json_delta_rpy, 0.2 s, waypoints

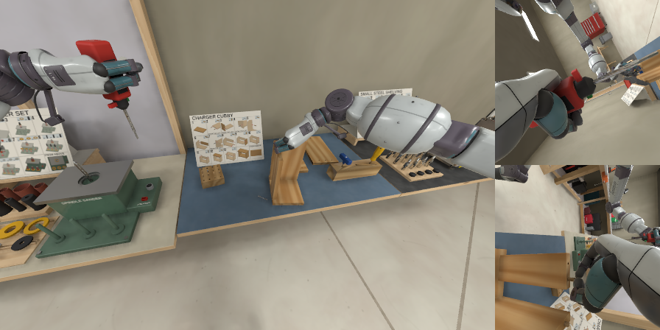R 726 -246 1054, 57 38 -73, -56 83 0, 0, tips 25 45 134, 27 67 136, 9 55 79. L 700 153 1351, 70 -71 -2, 70 70 -11, 0, tips 13 -57 141, 27 -38 131, 8 -44 97. Base. Head -11 41. Camera 203 -16 1442, 74 -14 -66, -19 -98 0

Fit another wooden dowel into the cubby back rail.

{"right": {"position": {"x": -0.2, "y": -1.0, "z": -3.0}, "thumb": {"thumb_x": 0.7, "thumb_y": 4.1, "thumb_z": -2.0}, "index": {"index_x": 1.0, "index_y": -5.0, "index_z": -3.0}, "middle": {"middle_x": 0.0, "middle_y": 0.0, "middle_z": 0.1}}, "left": {"position": {"x": -0.5, "y": -0.2, "z": 0.7}, "rotation": {"roll": 0.3, "pitch": 0.3, "yaw": 0.0}, "thumb": {"thumb_x": 4.1, "thumb_y": -18.4, "thumb_z": -7.8}, "index": {"index_x": -0.6, "index_y": 3.5, "index_z": -3.1}, "middle": {"middle_x": 0.5, "middle_y": 5.5, "middle_z": -4.7}}, "base": {"forward": 0.0, "left": -0.1, "turn_left": 0.0}}
